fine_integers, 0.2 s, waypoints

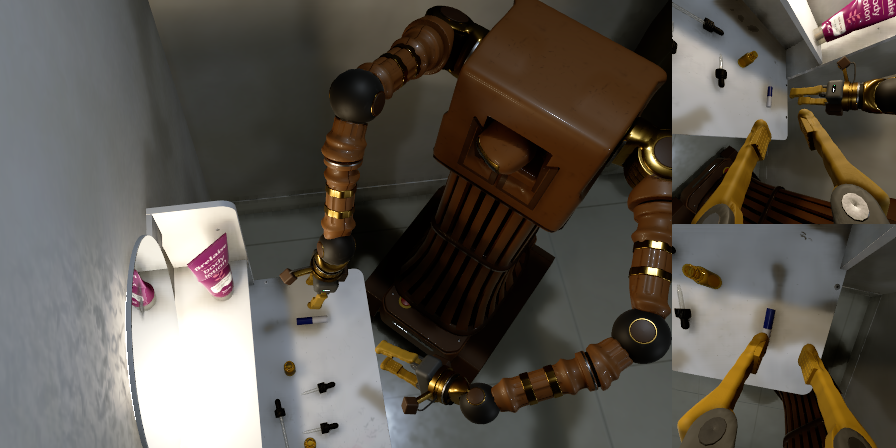R 536 -185 98, 20 -11 -97, -75 -66 -8, 40. L 575 29 172, 4 -90 -44, -16 -44 88, 36. Camera 919 124 1475, -35 -24 -90, -61 80 2
53609,-18450,9769,28284,-12847,3518,4000,57547,2938,17153,20283,-1416,1425,3614

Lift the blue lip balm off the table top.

54476,-15891,7861,27877,-12578,2617,4000,57544,2938,17167,20276,-1429,1415,3614
